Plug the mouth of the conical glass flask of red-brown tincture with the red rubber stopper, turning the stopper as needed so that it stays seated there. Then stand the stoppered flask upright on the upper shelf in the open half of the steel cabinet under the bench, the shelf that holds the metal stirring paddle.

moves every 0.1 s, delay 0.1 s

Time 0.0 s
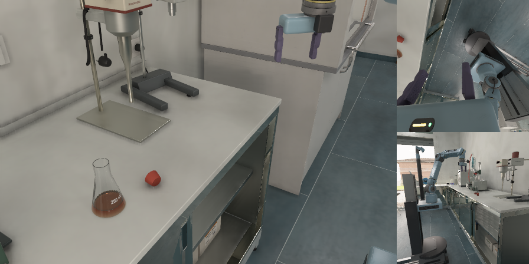C532 R563568438502600502598497517072e578522357

hold
R494505499500499500500
R483513499500497501500
R471522498501494501500
R464528498501493501500
R460531497501492502500
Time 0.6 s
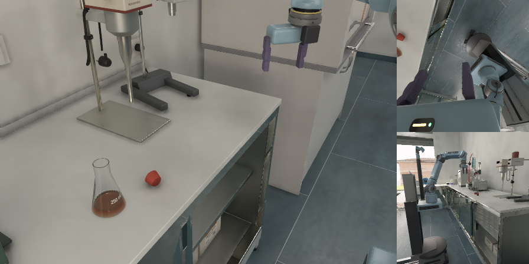C532 R552577437501600503597498524072e571525357

R459532498502492502497
R459532497502492502500
R458532496502491502500
R458532497502491502500
R458532497502492502500
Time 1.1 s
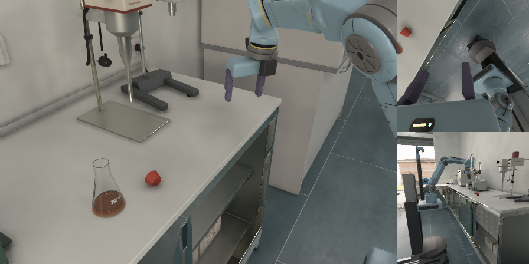C532 R530594436497600506592500539069e558532356

R458532497502492502500
R459532498502491502500
R459531498502491502497
R458532497502491502500
R458532497502492501500
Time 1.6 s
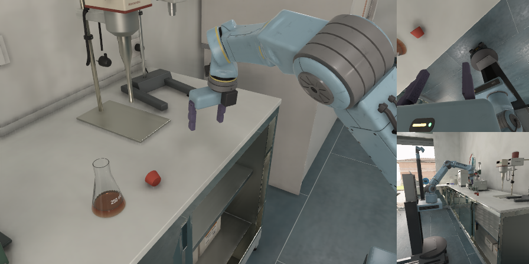C532 R507612434493599508584501553066e544543358

R458531497502492501500
R458531497502492502500
R458532497503491502500
R460531498503491502500
R460530497502492502497
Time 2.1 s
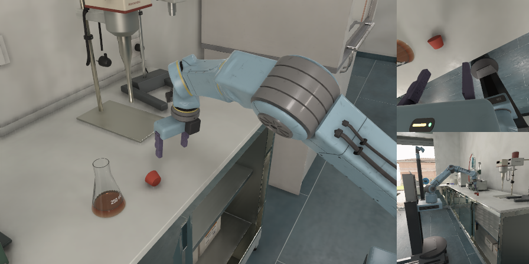C532 R485630433490599511575500566066e532557360

R466525498502493501500
R475519498502495501500
R485511499501497501500
hold
hold
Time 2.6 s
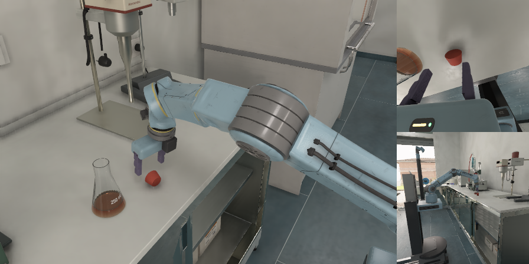C532 R473639432488599512570500572063e526566362

hold
hold
R499512503500501500500
R499523506500503500497
R498526505
R497520502500501501495
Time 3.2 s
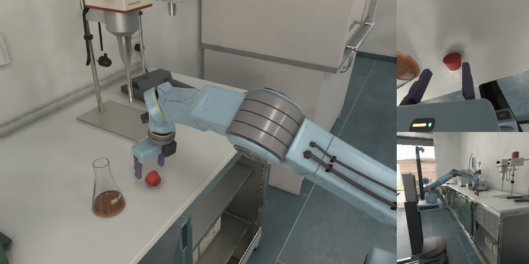C532 R473645434488599512572500570060e524571364

R497516501
R497513501
R498507500
hold
hold
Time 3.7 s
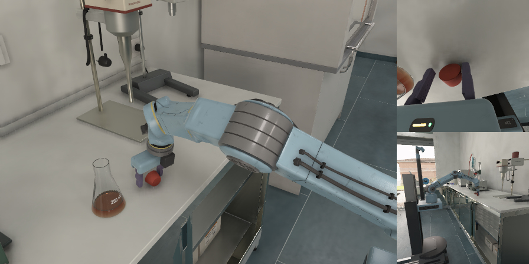C532 R472651434487598512572500569056e523574365

hold
R499500498500500500487
R499500497500500500475
R499501498
R499500499
R499500499
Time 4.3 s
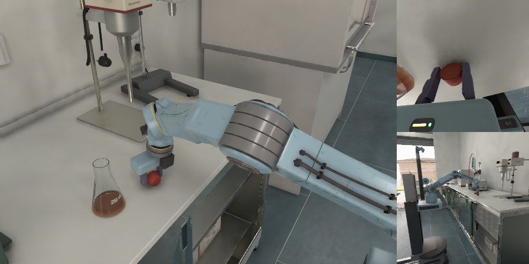C532 R471652433487598512572501569039e523574364

R499500499501500499490
R500500500500500499490
R500494499500500500490
R500481499500500501490
R499473497501498504500
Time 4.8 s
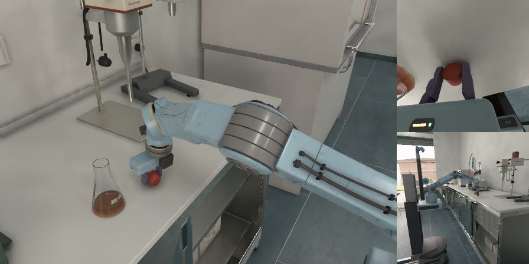C532 R471650433488598513572500569036e523572363

R498473498502495509500
R498476498503492513500
R497476497503491515500
R497475497503492515500
R497475496504492516500
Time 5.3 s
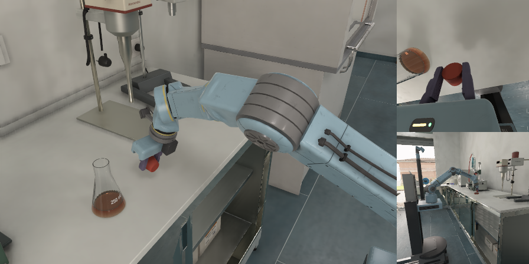C532 R470636431466593514562511578036e532557362

R497475495504491516500
R498475495505492515500
R498475495505492515500
R499475493505492516500
R499475492506493516500
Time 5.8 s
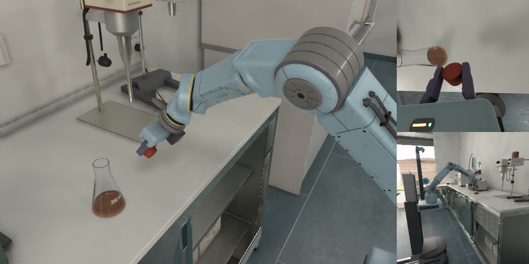C532 R468622428439578514544519588036e547542366

R499476491507493515500
R499477489507493515500
R500478488507493515500
R501480484507494515500
R501484481507494516500
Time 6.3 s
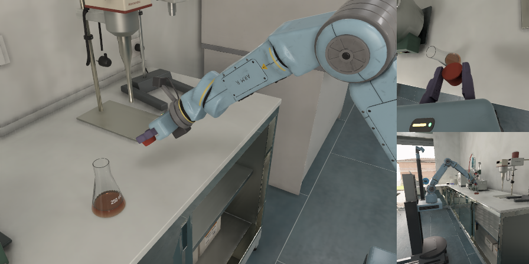C532 R468609423418555514528518594036e558534367

R500488478508494516500
R499493478508495516500
R497499479508496516500
R493506482509496516500
R490512487509496515500
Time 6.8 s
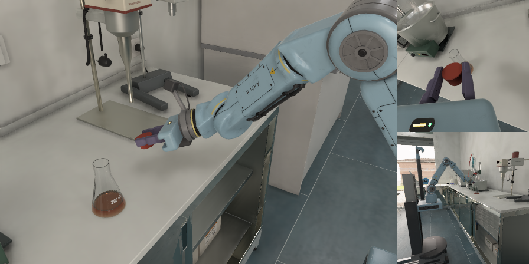C532 R467605411404526511514510598036e555535363

R488515493509497515500
R490514497507498514500
R492512498506498510500
R495507500504499506500
hold
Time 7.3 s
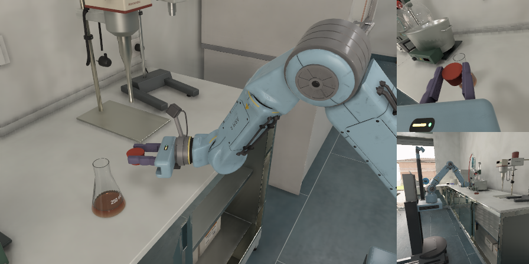C532 R462612408400502509509499600036e543545366

hold
hold
hold
hold
R491499500
R481499501499500501500
